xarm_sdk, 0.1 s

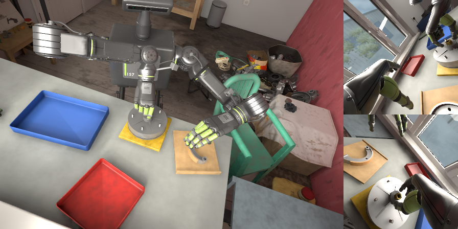R 331 44 114, -1 1 -100, 100 4 -1, 18, tips 15 24 124, 15 71 126, 7 43 71, -10 40 62, -22 39 56. L 490 218 172, 28 -38 -88, -28 84 -46, 96, tips 15 12 123, 21 -106 124, 4 -106 125, -13 -107 122, -28 -104 102. Base. Camera 853 12 733, -64 16 -76, 4 99 16
right.set_servo_cartesian([331.0, 43.8, 114.0, -179.2, -0.6, 92.2])
right.set_gripper_position(158)
right.move_thumb(15.1, 24.3, 124.5)
right.move_index(14.9, 70.7, 125.9)
right.move_middle(6.5, 43.5, 70.6)
right.move_ring(-9.9, 40.5, 62.2)
right.move_little(-21.7, 39.5, 56.2)
left.set_servo_cartesian([489.6, 217.8, 171.9, -152.6, 7.4, -157.7])
left.set_gripper_position(850)
left.move_thumb(15.0, 12.0, 123.1)
left.move_index(21.1, -105.6, 124.2)
left.move_middle(4.0, -106.2, 125.3)
left.move_ring(-12.6, -106.9, 121.5)
left.move_little(-28.1, -104.4, 102.2)
base.move(0.0, 0.0, 0.0)

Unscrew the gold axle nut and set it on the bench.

right.set_servo_cartesian([330.6, 43.4, 114.0, -179.1, 0.0, 65.0])
right.set_gripper_position(151)
right.move_thumb(15.3, 23.6, 124.5)
right.move_index(14.9, 69.2, 125.3)
right.move_middle(6.5, 43.7, 74.1)
right.move_ring(-10.0, 40.3, 64.6)
right.move_little(-21.4, 39.8, 57.8)
left.set_servo_cartesian([489.6, 217.3, 172.0, -152.6, 7.4, -157.7])
base.move(0.2, 0.1, 0.0)
